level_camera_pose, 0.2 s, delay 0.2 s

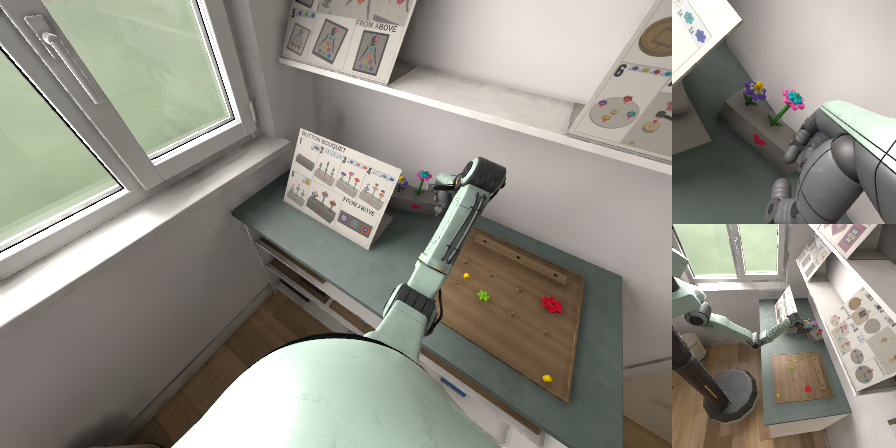R 329 580 561, 1 100 1, 16 -1 99, 11, tips 22 35 129, 23 78 130, 8 52 89, -13 48 80. Base. Camera 1559, 0 77 64, 100 0 0
R582645390501600501516499599011t500500500i500500500m500500500r500500500 B500500500

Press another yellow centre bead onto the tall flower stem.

R594659372500600500511500599011
